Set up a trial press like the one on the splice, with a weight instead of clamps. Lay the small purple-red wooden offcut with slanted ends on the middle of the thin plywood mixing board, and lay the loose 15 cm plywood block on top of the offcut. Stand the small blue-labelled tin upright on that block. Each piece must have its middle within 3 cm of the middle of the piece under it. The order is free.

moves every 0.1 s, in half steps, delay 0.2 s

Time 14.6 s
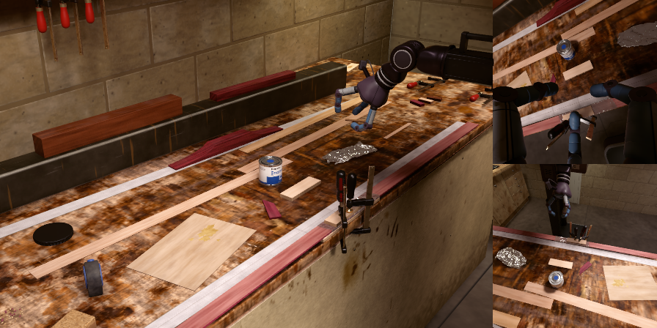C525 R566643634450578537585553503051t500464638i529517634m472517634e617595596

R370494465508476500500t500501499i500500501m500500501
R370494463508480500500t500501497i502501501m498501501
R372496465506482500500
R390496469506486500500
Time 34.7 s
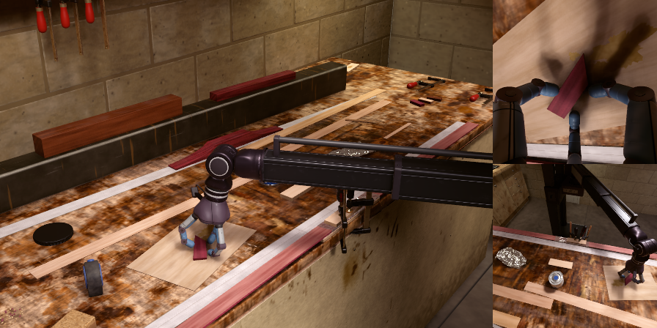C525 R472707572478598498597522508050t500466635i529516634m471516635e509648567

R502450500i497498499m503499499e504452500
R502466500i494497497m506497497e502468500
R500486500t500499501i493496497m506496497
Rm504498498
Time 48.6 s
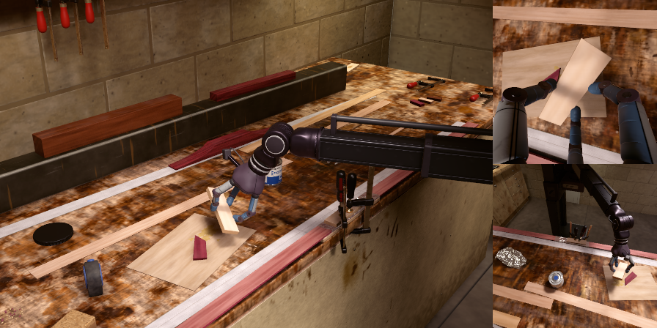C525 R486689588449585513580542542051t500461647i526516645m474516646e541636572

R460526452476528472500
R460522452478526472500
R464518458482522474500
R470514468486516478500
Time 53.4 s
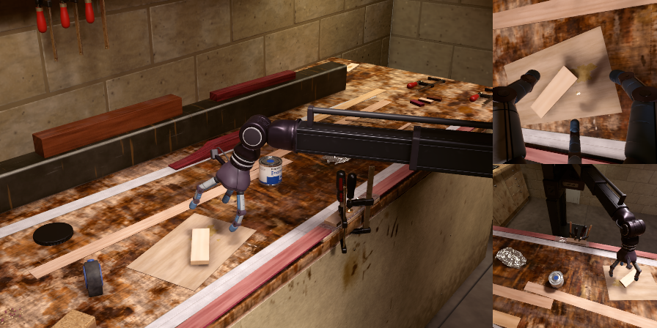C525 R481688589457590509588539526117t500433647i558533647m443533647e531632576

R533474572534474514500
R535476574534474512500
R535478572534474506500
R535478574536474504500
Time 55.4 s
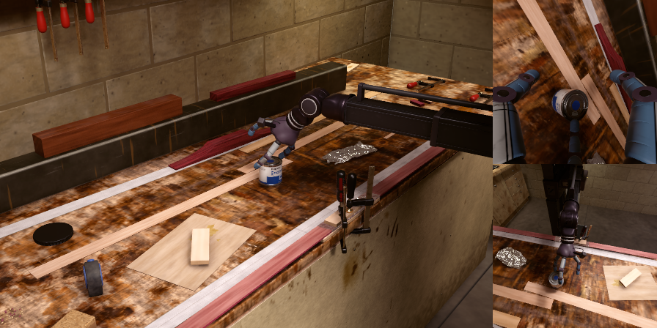C525 R514678662445574539526471592118t500433647i558533647m442533647e569633625

R510500520
R504500508
hold
hold
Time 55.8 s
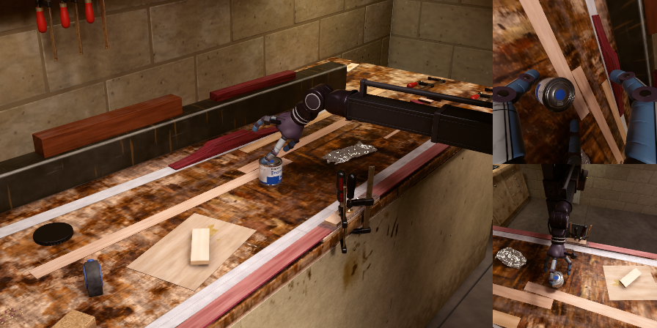C525 R517678669446574540521466592118t500433647i558533647m442533647e570633630

R500500500
R500508500e500508500
R500524500e502524500
R500544500e500540502
R500560500e498552504
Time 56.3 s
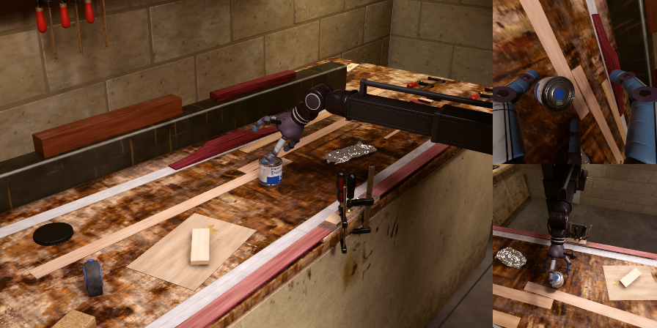C525 R517679669446574540521467592118t500433647i558533647m442533647e570633630

R500568500e496556504
R500568500e496556504
R500564500e498556502
R500558500e502556500
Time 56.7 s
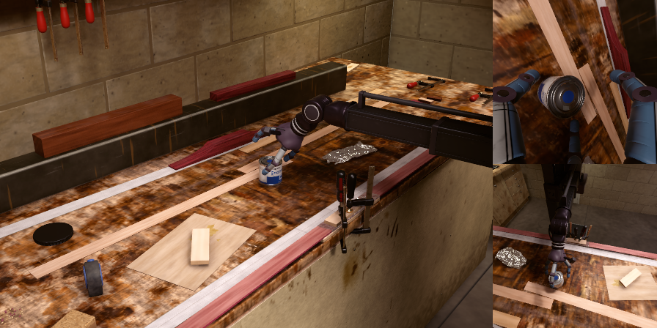C525 R517688669447575539521467592118t500433647i558533647m442533647e570641630

R500546500e506552496
R500528500e506534496
hold
hold
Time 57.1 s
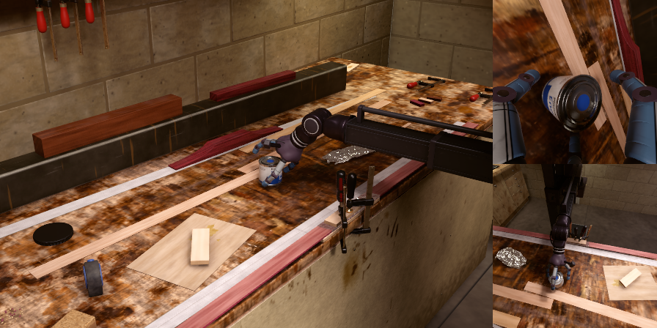C525 R517698669446575539521467592118t500433647i558533647m442533647e570651630

hold
Rt500506500i496498500m504498500
Rt500512500i491495500m509495500
Ri490494500m510495500
Rt500508500i490494500m509495500
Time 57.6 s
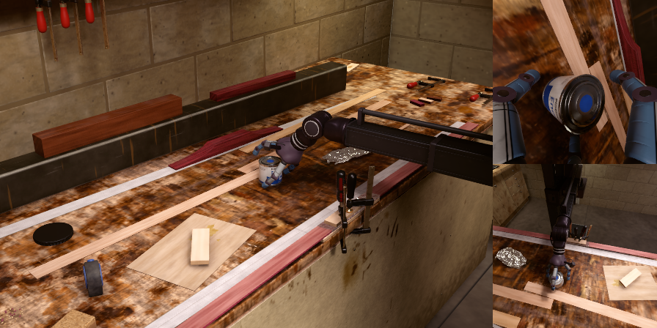C525 R517698669446574540521467592113t500435647i556533647m444532647e570652630

Ri490494500m510495500
Rt500503500i490494500m510494500
Rt500505500i490494500m510494500
Rt500507500i501500500m504498500
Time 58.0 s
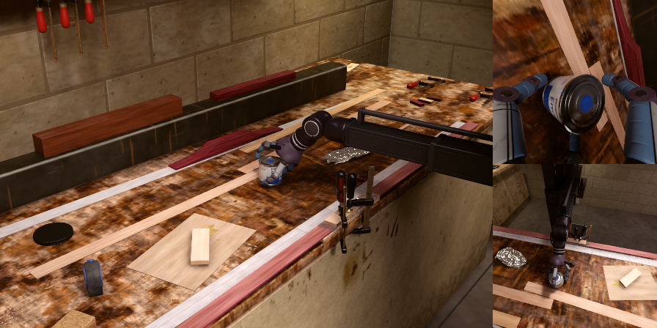C525 R517698669446574540521467592089t500446647i544526647m455526647e570652630

Rt500508499m499501499
Rt500510499
Rt500501499i492496499m506496499
Rt500503499i487493498m513491498
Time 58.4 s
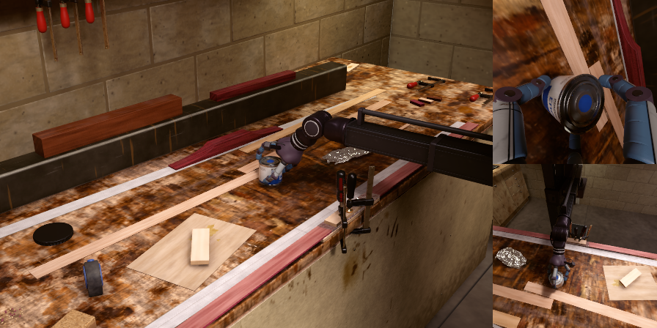C525 R517698669446575540521467592082t500452647i544525647m458525647e570653630

Rt500505499i483491497m519488497
Rt500508499i486494498m517490497
Ri487496498
Ri488497498m514491497
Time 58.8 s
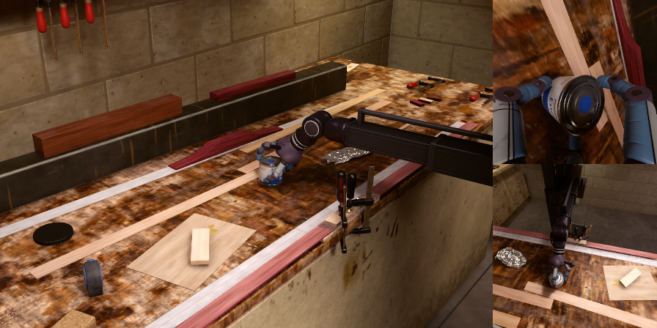C525 R517698669446575540521467592078t500452646i541521646m459523646e570652630

Rm513491498
Ri488497498
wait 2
R500494500
R500480500i487497499m513490498e504482498
R500462500e504464498
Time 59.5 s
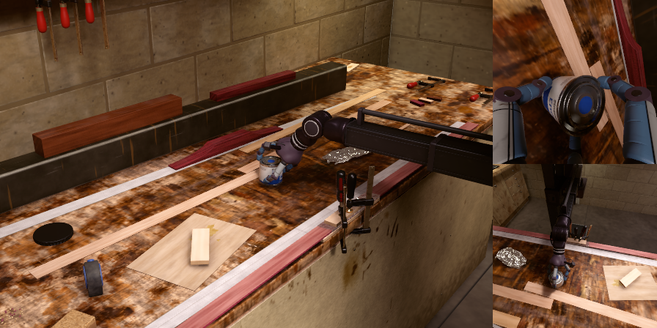C525 R517698669447575539521467592077t500453646i540522646m460524646e570652630

R500442500i491498499m514489497e504450498
R500434498t500509499i497499499m514489497e506444496
R502434498e506444496
R500446500i497498499m513489497e500446500
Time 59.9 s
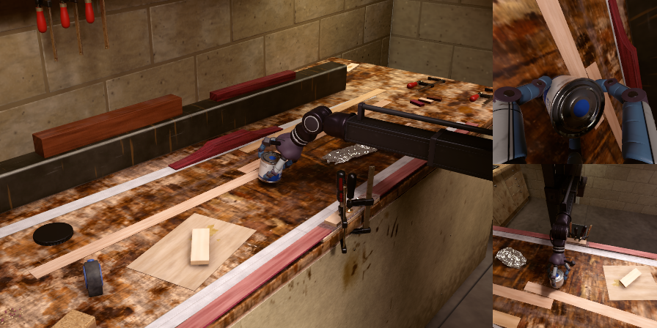C525 R517692669446574540521467592074t500452646i534521646m460523647e570645630

R500464500e498464502
Re498484502
Rt499510499i498498500m512488497
hold
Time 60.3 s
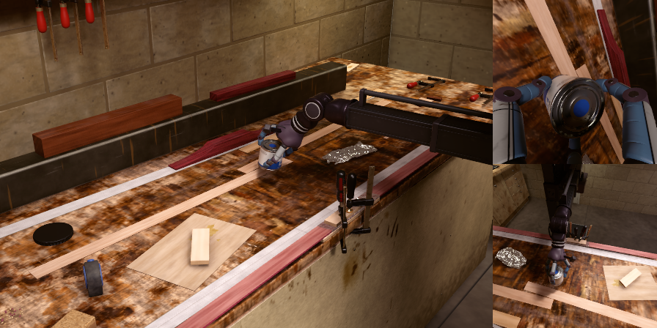C525 R517684669446574540521467592074t500452646i535521646m460523647e570638630

hold
R492500478498498500500
R480504456496496498500
R463506422496492496500t499510499i498499500m512487497
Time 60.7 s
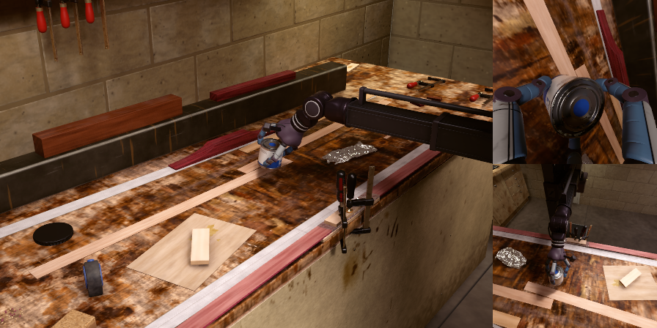C525 R517684669446574540521467592074t500452646i535521646m460522646e570638630

R449510400494490494500
R443510384494488494500
R441510380494486494500
R441510380496484494500t499510499i499498499m511488497
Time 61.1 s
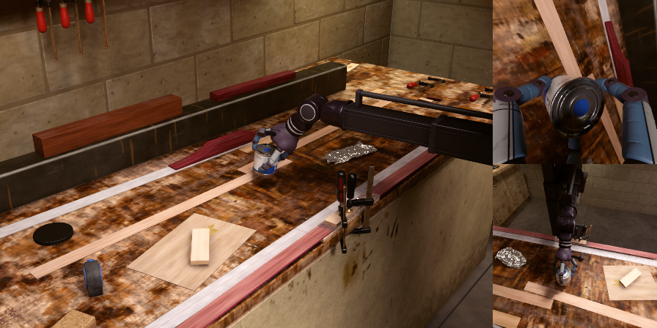C525 R511685658446576536517468593074t500451647i535521646m460522646e565638622

R441508380496482492500
R441508380498482492500
R441506380498482494500
R441506380500482496500
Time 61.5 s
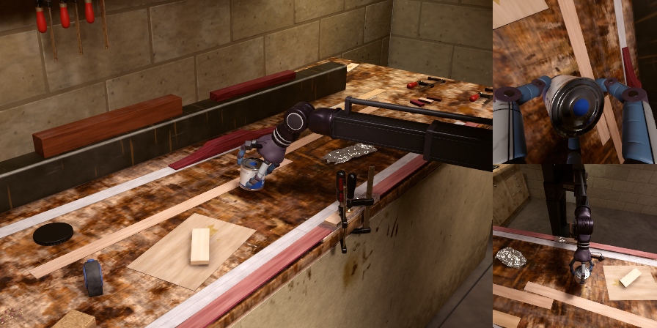C525 R500687635447580528506471595074t500451647i535520646m459522646e553638604

R441506380500482496500
R441504380500482498500
R441502382500482498500
R441500380500482498500
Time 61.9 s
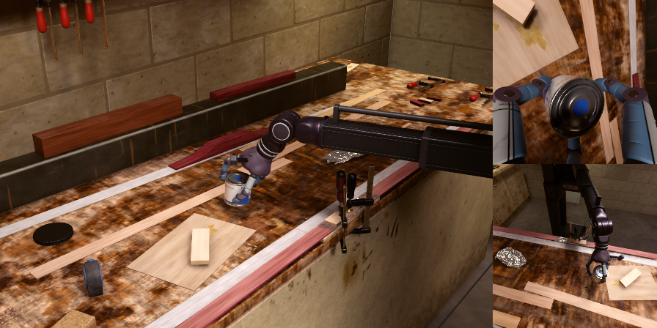C525 R490688616446581523496471596074t500451647i535520646m460521646e546638592

R441500380500484500500
R441498380500486500500
R443498384498486500500t499510499i500498500m512488497
R451498398498488500500
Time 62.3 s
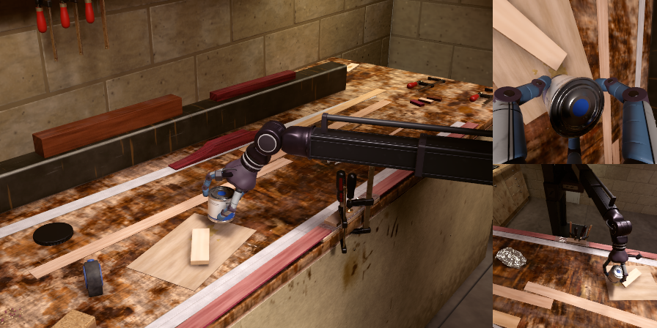C525 R478688593445582517485470594074t500451647i535520646m460521646e535638573

R461498418498490500500
R472498442
R482498458
R490500478
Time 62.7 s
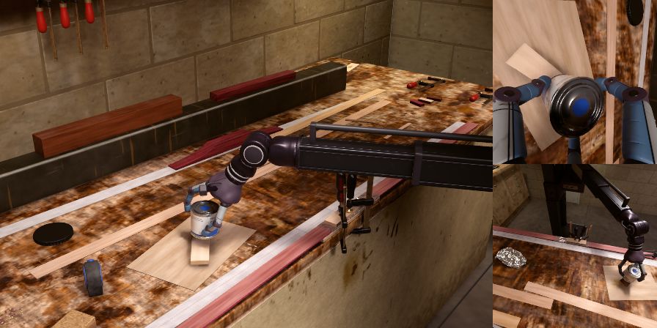C525 R470688576444582513479471593074t500451647i536520646m460521646e528638561

R496500490
hold
hold
hold
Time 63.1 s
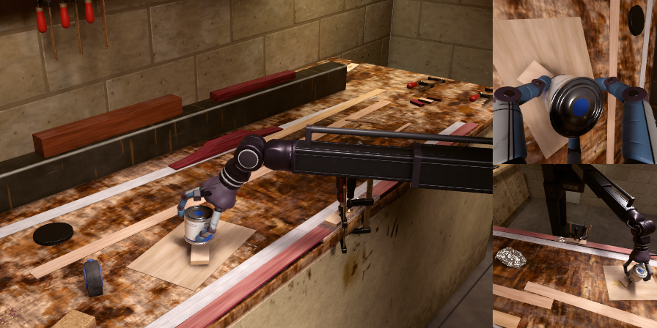C525 R468688572444582512478471593074t500451647i536519646m460521646e527638559

R502510500e502512500
R502524500e502526500
R502536500e502538500
R500534500e502536500
Re500522500
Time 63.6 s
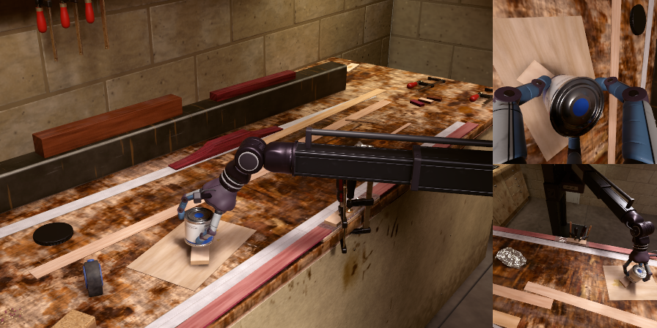C525 R468692572444582512478471593074t500451647i536519646m460521646e527641559

hold
Rt499509499m510489498
hold
hold
Rt499507500m507492499
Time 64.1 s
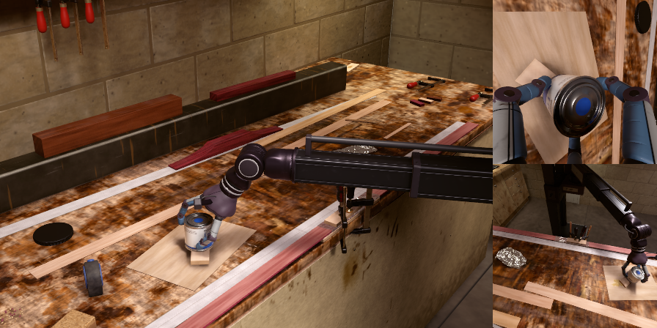C525 R468694572444582512478471593075t500451647i538520646m461522646e527644559

Rt500502500i499499500m502497500
Rt500499500i501500500m499500500
Rt500499500i501501500m499500500
Rt500498500i502501500m498501500
R500500498t500498500i502501500m498501500
Rt500494500i507504500m493503500
Rt500489500i512508500m489506500
Rt500489500i513508500m488507500
Rt500494500i509506500m492505500
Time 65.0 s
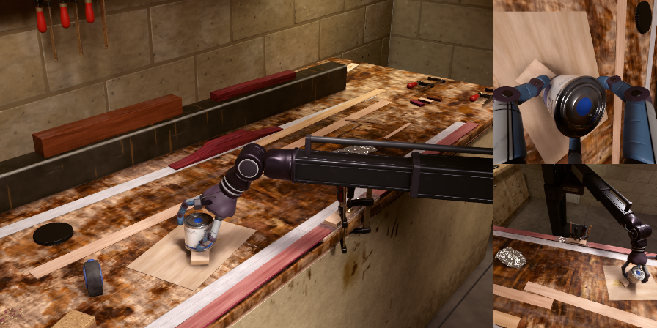C525 R468694571444582512478471593086t500446647i543523647m456525646e527644559

hold
hold
hold
hold
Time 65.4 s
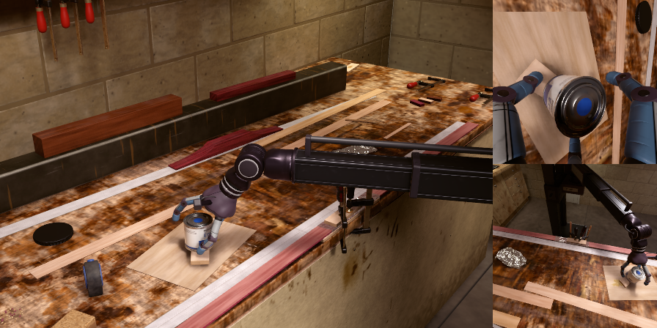C525 R468694571444582512478471593107t500438647i553530647m447531646e527644559

R500500500500500502500t500498500i502501500m498501500
R500494500500500506500t500495500i505503500m495503500
R502486500502500512500
R508474500504500518500m497502500
R516466498506500524500
R532460492506500528500
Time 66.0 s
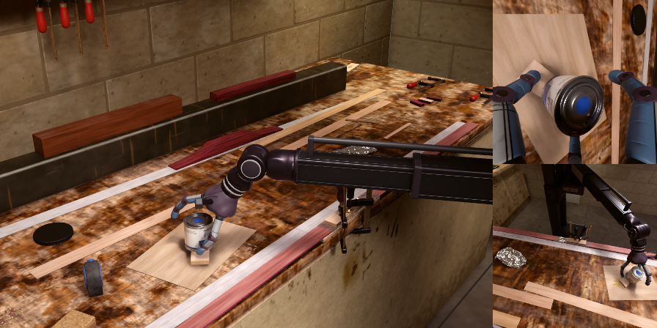C525 R468692572439578513480469593117t500433647i558533647m442533647e530644558

R550460488506500528500
R566464484506500524500
R578470485504500520500
R582478483504500514500
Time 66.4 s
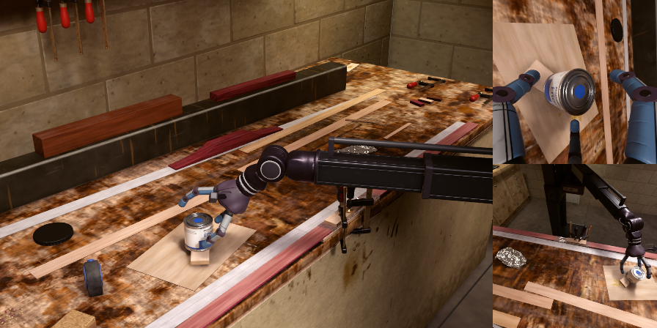C525 R473686570429569515485464592117t500433647i558533647m442533647e539644556

R582484483502500510500
R570490485502500506500
R556496488
R540498492
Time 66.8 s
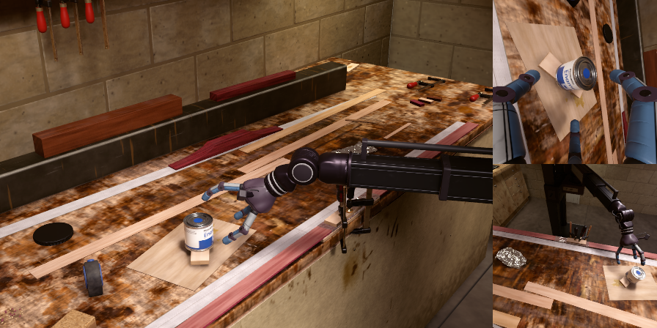C525 R489682567423562517488461591117t500433647i558533647m442533647e560644552

R528500494
hold
hold
hold
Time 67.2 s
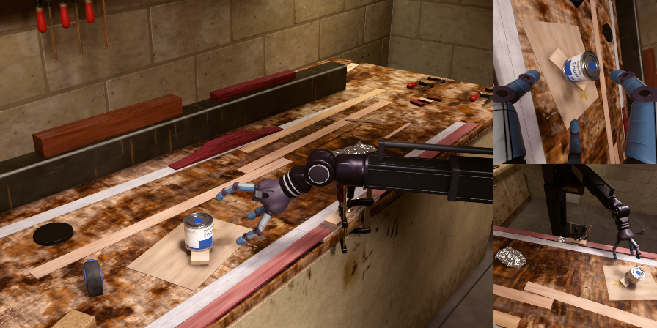C525 R494682566423562517488461591117t500433647i558533647m442533647e566644550

R500500500
hold
hold
hold
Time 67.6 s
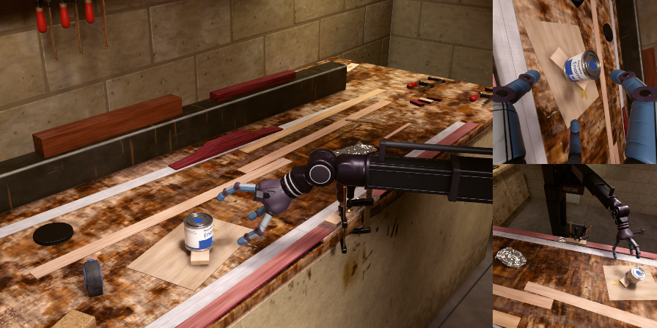C525 R495682566423562517488461591117t500433647i558533647m442533647e566644550

hold
hold
hold
hold
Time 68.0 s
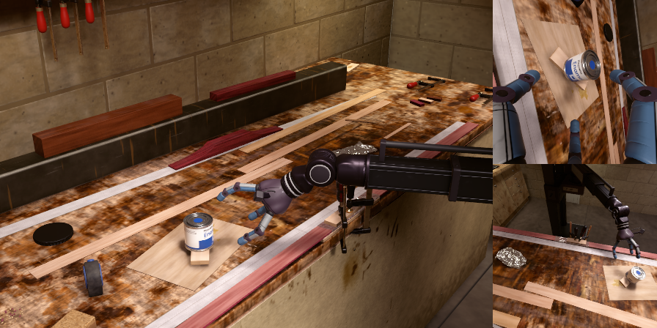C525 R495682566423562517488461591117t500433647i558533647m442533647e566644550

done
